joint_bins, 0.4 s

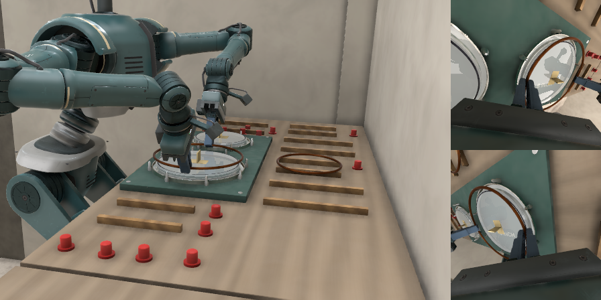R joints 70 86 -78 132 -72 63 -141, 310 -225 58, 0 52 -85, 1 -85 -52, 5. L joints 98 36 -107 131 -96 45 96, 310 -6 56, 0 -52 -85, 0 -85 52, 5. Torso joints 277. Base. Camera 581 -1174 372, -18 94 -27, 98 20 3

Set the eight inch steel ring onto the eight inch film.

122 127 124 126 123 122 125 0 122 127 125 126 119 126 130 0 128 128 128 128
